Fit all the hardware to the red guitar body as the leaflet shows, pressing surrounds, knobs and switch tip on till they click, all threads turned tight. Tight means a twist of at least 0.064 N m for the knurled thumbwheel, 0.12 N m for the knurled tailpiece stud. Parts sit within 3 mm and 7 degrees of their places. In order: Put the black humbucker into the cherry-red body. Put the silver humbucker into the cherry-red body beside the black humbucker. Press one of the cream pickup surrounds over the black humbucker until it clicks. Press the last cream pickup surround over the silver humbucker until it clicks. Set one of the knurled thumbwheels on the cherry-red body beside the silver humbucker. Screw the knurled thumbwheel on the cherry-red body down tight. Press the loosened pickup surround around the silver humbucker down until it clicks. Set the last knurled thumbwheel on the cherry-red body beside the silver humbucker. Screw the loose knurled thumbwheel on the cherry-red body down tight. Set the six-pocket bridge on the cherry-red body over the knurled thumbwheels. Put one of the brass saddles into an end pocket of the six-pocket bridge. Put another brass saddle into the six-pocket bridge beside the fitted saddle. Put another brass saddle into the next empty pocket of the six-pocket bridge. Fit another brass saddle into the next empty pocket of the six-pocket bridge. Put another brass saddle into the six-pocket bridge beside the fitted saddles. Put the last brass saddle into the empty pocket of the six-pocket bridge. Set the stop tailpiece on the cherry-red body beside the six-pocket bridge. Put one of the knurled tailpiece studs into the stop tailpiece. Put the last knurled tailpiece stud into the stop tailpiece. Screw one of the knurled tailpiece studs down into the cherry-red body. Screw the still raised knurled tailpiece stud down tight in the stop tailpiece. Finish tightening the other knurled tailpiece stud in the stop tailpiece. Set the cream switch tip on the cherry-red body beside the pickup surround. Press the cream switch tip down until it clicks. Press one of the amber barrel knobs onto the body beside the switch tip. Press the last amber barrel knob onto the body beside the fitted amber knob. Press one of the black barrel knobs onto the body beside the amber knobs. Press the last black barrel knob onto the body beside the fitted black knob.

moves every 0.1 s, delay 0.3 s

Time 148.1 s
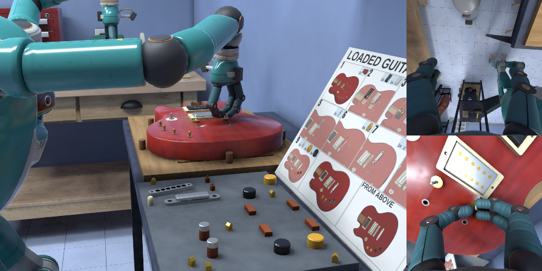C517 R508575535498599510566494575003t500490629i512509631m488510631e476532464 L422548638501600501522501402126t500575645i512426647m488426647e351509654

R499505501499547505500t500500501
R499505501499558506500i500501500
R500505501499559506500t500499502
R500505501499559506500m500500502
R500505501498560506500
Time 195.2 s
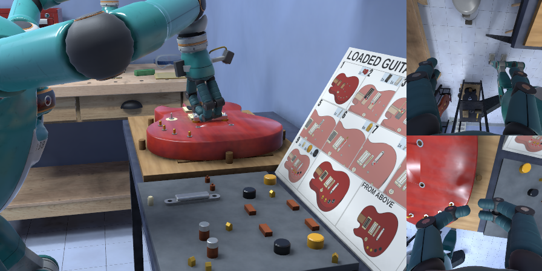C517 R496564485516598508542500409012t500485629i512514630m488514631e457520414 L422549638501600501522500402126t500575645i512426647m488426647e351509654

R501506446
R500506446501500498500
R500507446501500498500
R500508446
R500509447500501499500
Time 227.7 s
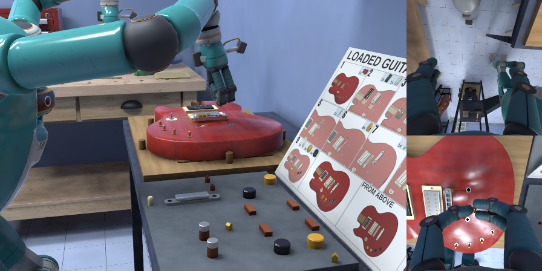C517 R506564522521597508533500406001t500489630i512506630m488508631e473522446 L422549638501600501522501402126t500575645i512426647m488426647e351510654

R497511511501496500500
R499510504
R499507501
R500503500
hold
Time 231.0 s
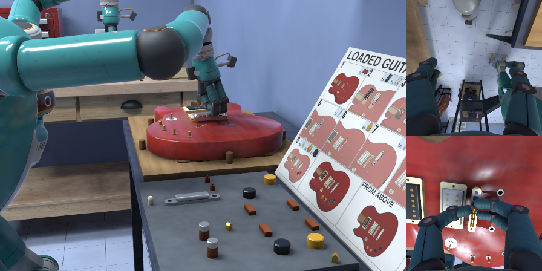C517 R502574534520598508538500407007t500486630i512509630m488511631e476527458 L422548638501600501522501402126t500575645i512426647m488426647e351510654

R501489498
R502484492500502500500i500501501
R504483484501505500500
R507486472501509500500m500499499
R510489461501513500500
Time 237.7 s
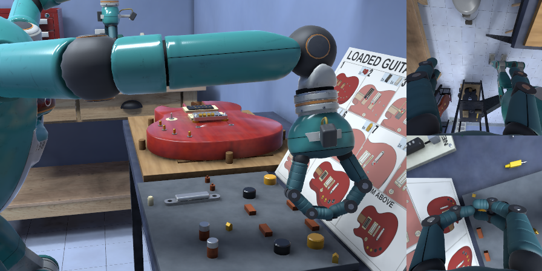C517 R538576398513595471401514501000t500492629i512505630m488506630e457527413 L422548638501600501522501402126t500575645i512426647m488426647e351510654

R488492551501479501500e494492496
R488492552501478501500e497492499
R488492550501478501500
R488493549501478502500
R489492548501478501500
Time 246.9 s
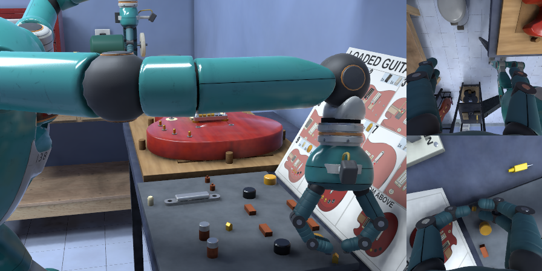C517 R540587391498596474400500510012t500485629i512514630m488514630e467532403 L440548616501600501513501401126t500575645i512426647m488426647e371510638

R500501499
hold
hold
hold
Rt500506500i500495500m500496500
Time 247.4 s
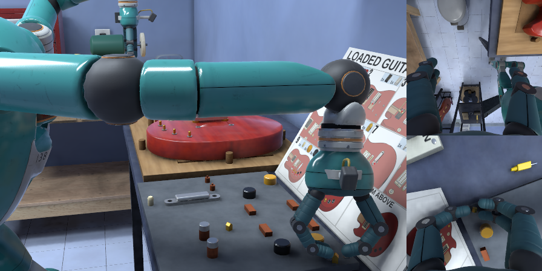C517 R540588391498596474400500510012t500485629i512514630m488514630e467533403 L440548616501600501513501401126t500575645i512426647m488426647e371510638

hold
Rm500496500
Rt500503500i500495500m500495500
Rt500503500i500495500
Rt500498500i500495500m500500501
Rt500500499i500500499m500499499
Ri500502500
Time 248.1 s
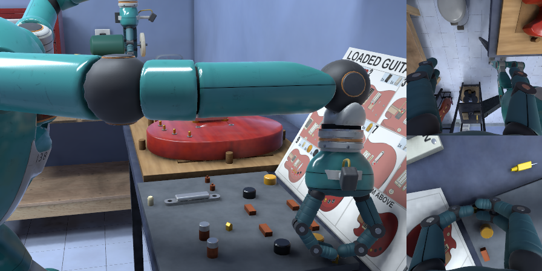C517 R540588391498596474400500510002t500491629i512509630m488510630e467533403 L440548616501600501513501401126t500575645i512426647m488426647e371510638

Rt500502500i500501500m500498500
Rm500499500
Rt500501500
R500498500
R500492500
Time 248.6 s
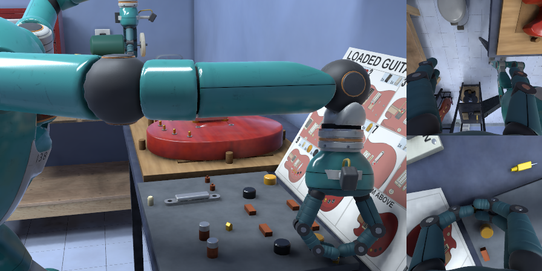C517 R540588391498596474400500510000t500491629i512507630m488508630e467533403 L440548616501600501513501401126t500575645i512426647m488426647e371510638

R500484501
R499478503500499500500m500499500
R498476510500497500500
R496479518500495500500
R493484528500491500500
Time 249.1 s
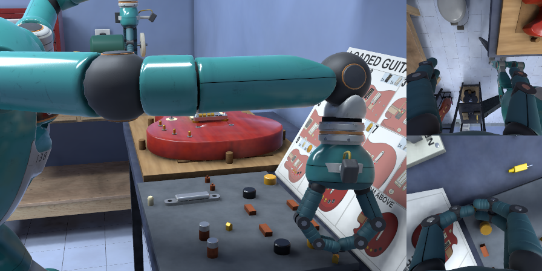C517 R540585391498596474400500510000t500492629i512507630m488508630e467531403 L440548616501600501513501401126t500575645i512426647m488426647e371510638

R491488537500487501500
R490490545501484501500
R488491549501482500500
R487492551501480500500
R488492552501479501500
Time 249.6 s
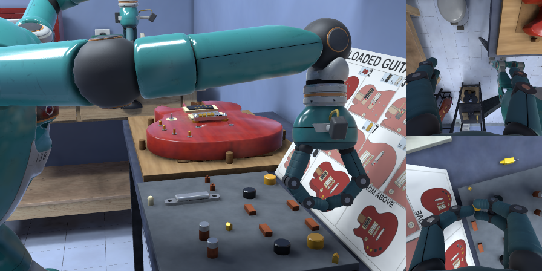C517 R537575403502596473400500496000t500492629i512507630m488507630e465526400 L440548616501600501513501401126t500575645i512426647m488426647e371510638

R488492551501479501500e505494508
R488493550501478501500e505493509
R488493549501478501500
R488493548501478501500
R489493548501478501500
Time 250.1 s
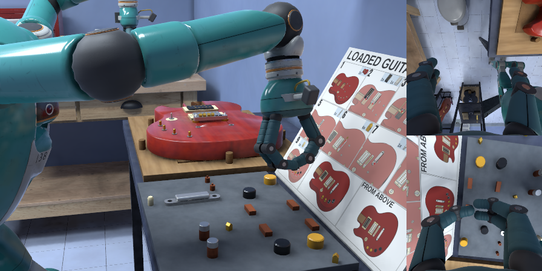C517 R530570430511597476409500459000t500492629i512507630m488507630e465524401 L440548616501600501513501401126t500575645i512426647m488426647e371510638

R489494547501478501500
R489495546501478501500
R489495546501478501500
R489495546501478501500
R489496547500477500500
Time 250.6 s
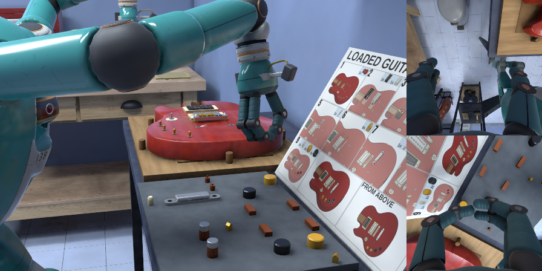C517 R524566457518597483434500425000t500492629i512507630m488507630e469522408 L440549616501600501513501401126t500575645i512426647m488426647e371509638

R489496547500477500500
R489497548501478501500
R488498549501478501500
R488498550500478501500
R488498551500478501500
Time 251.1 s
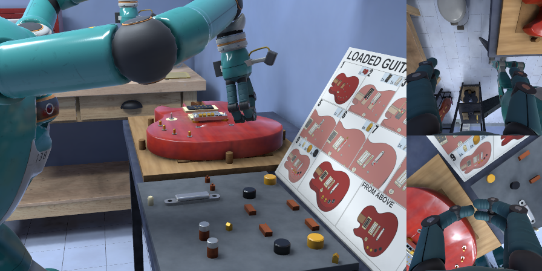C517 R517564482523597493471500404000t500492629i512507630m488507630e474522421 L440548616501600501513501401126t500575645i512426647m488426647e371509638

R488500551500479501500
R488501550500480500500
R488503550501481500500
R489506546501484500500
R491508538500487500500
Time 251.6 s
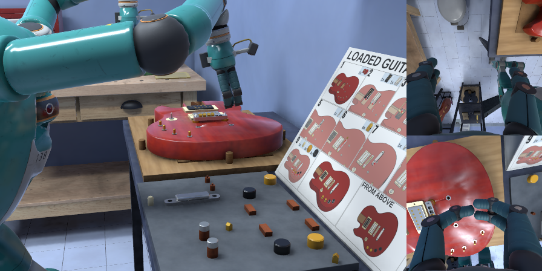C517 R511563510522597502512500401000t500492629i512507630m488507630e478522439 L440548616501600501513501401126t500575645i512426647m488426647e371509638

R494510528500491500500
R496512517500495500500
R498511508501497500500
R499508502
R500505500500500500500
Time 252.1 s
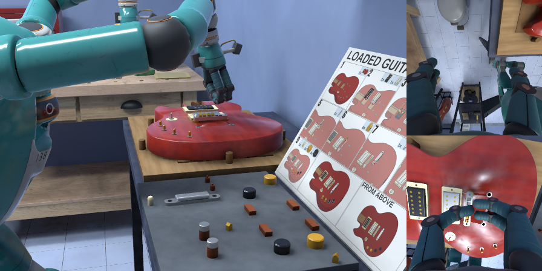C517 R505566533521598508539500408000t500492629i512507630m488507630e478524457 L440549616501600501513501401126t500575645i512426647m488426647e371509638

hold
R500500500
hold
hold
R500500499502499496500
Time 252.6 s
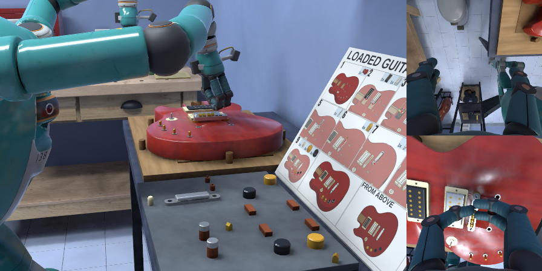C517 R505570535520597509541500409000t500492629i512507630m488507630e478526458 L440548616501600501513501401126t500575645i512426647m488426647e371509638

R500501499504498491500
R500502499506498488500
R500502499507497486500
R500502499507497486500
R500502499506497488500e501502484
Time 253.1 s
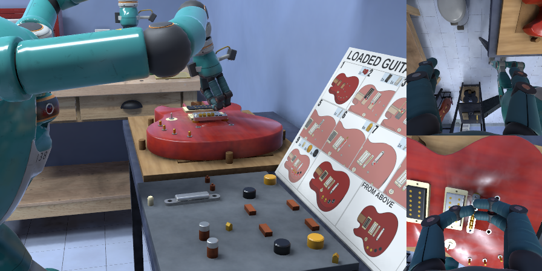C517 R505570535529595513543500410000t500492629i512507630m488507630e478526455 L440548616501600501513501401126t500575645i512426647m488426647e371509638

R500502499505498491500
R500502499503498494500
R500502500502499497500
R500503500501500499500
R501503500
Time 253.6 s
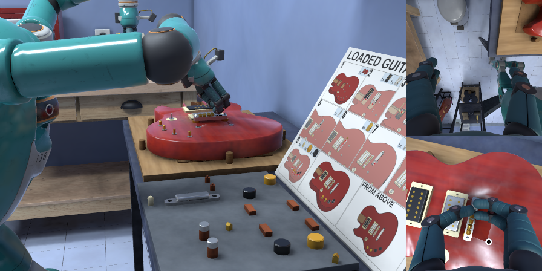C517 R505571534547584525547500412000t500492629i512507630m488507630e479528446 L440549616501600501513501401126t500575645i512426647m488426647e371510638

R500502500
hold
hold
hold
R501493498m500501500
R502486495500502500500t500497500i500503500m500503500
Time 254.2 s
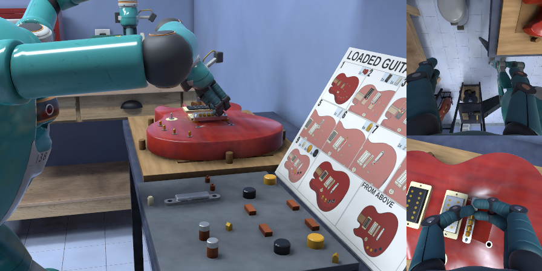C517 R505572534549583527547500412000t500492629i512507630m488507630e479529445 L440548616501600501513501401126t500575645i512426647m488426647e371510638

R504485485499506500500t500494500i500506500m500506500
R506488473499509501500t500494501i500507501m500506501
R509490462499513502500
R511492454499518503500i500503500m500502500
R511496451499521503500i500501500
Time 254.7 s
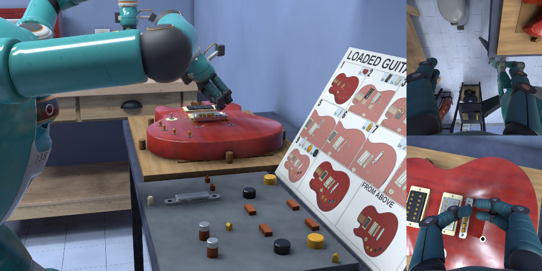C517 R506567530550583523542500409006t500488629i512510630m488511630e479526444 L440549616501600501513501401126t500575645i512426647m488426647e371510638

R512498450499522503500
R512500450500523503500e494496475
R512501450500523503500e493496475
R512502451500524503500e493496478
R512503452500524504500e493499479
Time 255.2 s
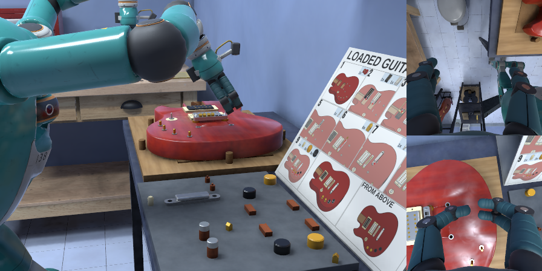C517 R513564504550586504508500400012t500485630i512514631m488514631e477523430 L440548616501600501513501401126t500575645i512426647m488426647e371510638

R512503453500524503500
R512503454501524503500
R511504454501524503500
R511504455501523503500
R511505455502523503500
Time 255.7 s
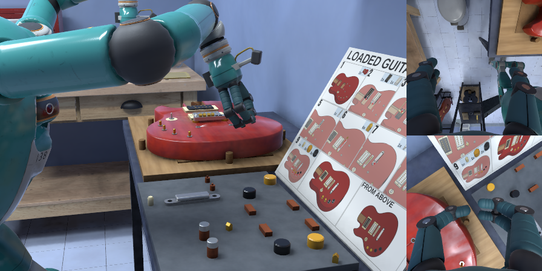C517 R519565477542589484463500407012t500485630i512514631m488514631e473522417 L440548616501600501513501401126t500575645i512426647m488426647e371509638

R512505455502524502500
R512506454502524502500
R511507454502523502500
R512506453502523502500
R512507452502524501500
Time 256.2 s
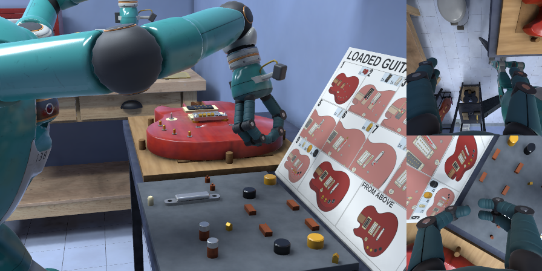C517 R525568452527592472426500432012t500485630i512514631m488514631e469524408 L440548616501600501513501401126t500575645i512426647m488426647e371509638

R512508451503524501500
R512508449503523501500
R512508448502522500500
R512508449502522500500
R512509450502521500500
